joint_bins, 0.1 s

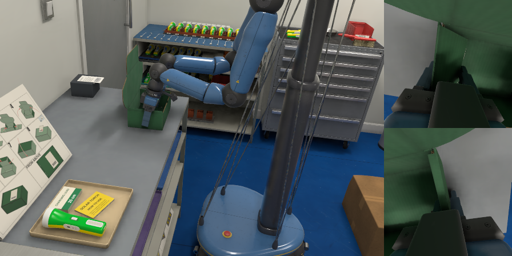R joints -26 13 84 -7 -85 19, 524 -33 19, 23 -3 -97, 11 -99 6, 16. L joints -8 4 98 -4 -91 14, 497 174 32, 19 5 -98, 12 -99 -2, 56. Torso joints 737. Base. Camera 59 1460 744, 16 -86 -48, -97 -22 7

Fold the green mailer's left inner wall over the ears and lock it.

128 128 128 128 128 128 32 128 128 128 128 128 128 151 128 128 128 128
